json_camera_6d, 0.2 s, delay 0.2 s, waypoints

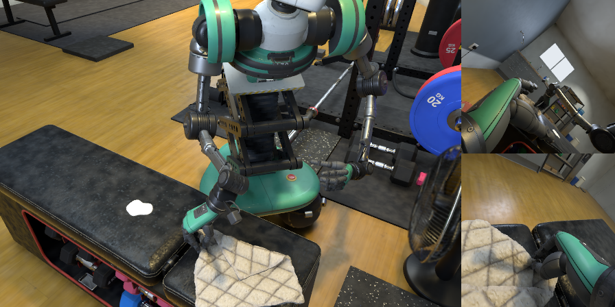R -86 259 960, 3 84 54, -98 13 -15, 0, tips 16 35 125, 22 49 125, 4 47 124, -12 47 121, -28 49 109. L 283 49 1115, -98 -13 -11, -6 -34 94, 96, tips 15 12 123, 21 -106 124, 4 -106 125, -13 -107 122, -28 -104 102. Camera 1268, 1 -80 -59
{"right": {"position": [-0.086, 0.259, 0.960], "rotation": [0.199, 0.521, -0.830, -0.979, 0.134, -0.151], "gripper": 0.000, "thumb": [0.016, 0.035, 0.125], "index": [0.022, 0.049, 0.125], "middle": [0.004, 0.047, 0.124], "ring": [-0.012, 0.047, 0.121], "little": [-0.028, 0.049, 0.109]}, "left": {"position": [0.283, 0.049, 1.115], "rotation": [0.165, -0.931, -0.326, -0.062, -0.339, 0.939], "gripper": 0.096, "thumb": [0.015, 0.012, 0.123], "index": [0.021, -0.106, 0.124], "middle": [0.004, -0.106, 0.125], "ring": [-0.013, -0.107, 0.122], "little": [-0.028, -0.104, 0.102]}}

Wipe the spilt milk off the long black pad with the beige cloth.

{"right": {"position": [-0.128, 0.199, 0.961], "rotation": [0.194, 0.522, -0.830, -0.980, 0.131, -0.147], "gripper": 0.000, "thumb": [0.021, 0.080, 0.099], "index": [0.018, 0.024, 0.112], "middle": [0.006, 0.036, 0.118], "ring": [-0.012, 0.047, 0.122], "little": [-0.028, 0.049, 0.109]}, "left": {"position": [0.284, 0.049, 1.115], "rotation": [0.165, -0.933, -0.321, -0.063, -0.335, 0.940], "gripper": 0.096, "thumb": [0.015, 0.012, 0.123], "index": [0.021, -0.106, 0.124], "middle": [0.004, -0.106, 0.125], "ring": [-0.013, -0.107, 0.122], "little": [-0.028, -0.104, 0.102]}}
